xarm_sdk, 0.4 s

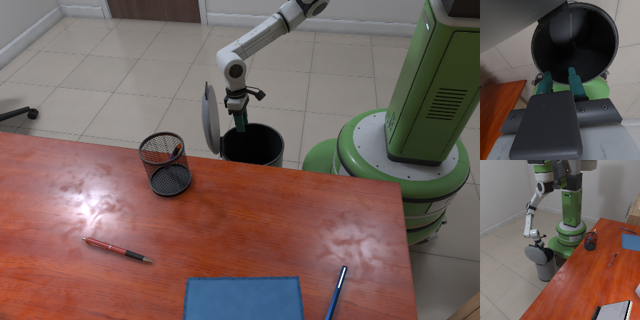R 462 -46 460, -13 10 -99, -6 -99 -9, 34. Camera 245 859 1278, 17 -66 -73, -98 -21 -4
arm.set_servo_cartesian([461.8, -46.0, 460.0, -174.8, 7.5, -2.8])
arm.set_gripper_position(306)

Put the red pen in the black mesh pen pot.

arm.set_servo_cartesian([460.0, 26.4, 535.0, -160.7, 8.5, 6.1])
